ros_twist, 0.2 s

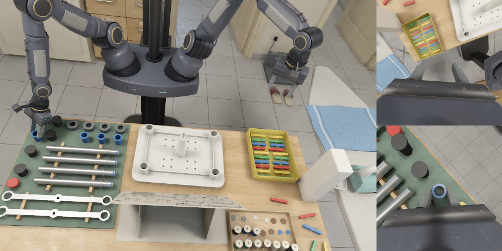R 412 -464 56, 34 -25 -91, -60 -80 0, 36. L 358 500 382, 0 0 -100, -44 -90 0, 66. Base. Camera 1086 65 1061, -61 10 -79, 0 99 13

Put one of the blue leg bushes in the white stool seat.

right_twist: {linear: {x: 0.005, y: 0.006, z: 0.101}, angular: {x: 0.00, y: 0.01, z: 0.04}}
right_gripper: {position: 0.021}
left_twist: {linear: {x: 0.001, y: -0.002, z: 0.001}, angular: {x: 0.00, y: 0.00, z: 0.00}}
left_gripper: {position: 0.066}
cmd_vel: {linear: {x: 0.000, y: 0.000}, angular: {z: 0.00}}
